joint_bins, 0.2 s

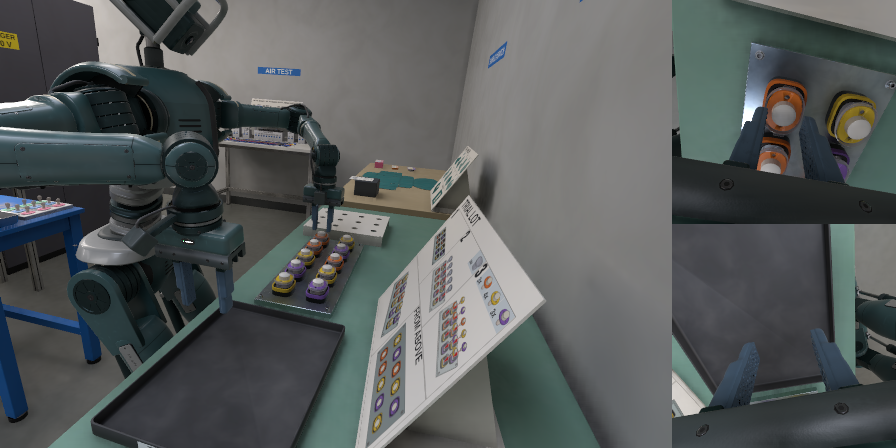R joints 106 103 -110 130 -90 86 -51, 282 -395 131, 2 11 -99, -98 21 0, 50. L joints 90 41 -106 110 -95 75 -33, 416 151 71, 0 0 -100, 98 -22 0, 32. Torso joints 439. Base. Camera 468 -856 414, -1 95 -31, 100 3 7

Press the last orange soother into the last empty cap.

127 128 126 128 127 126 128 117 142 132 131 132 141 136 125 74 131 128 128 128
